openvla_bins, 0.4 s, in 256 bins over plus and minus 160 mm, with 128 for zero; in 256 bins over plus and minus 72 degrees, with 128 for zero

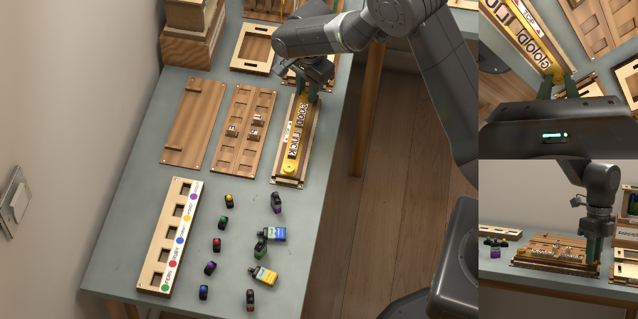R 153 -151 1808, 2 58 82, -72 -56 41, 24. Camera 1432, -2 -58 -82

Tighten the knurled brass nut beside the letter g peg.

128 128 128 130 176 196 0
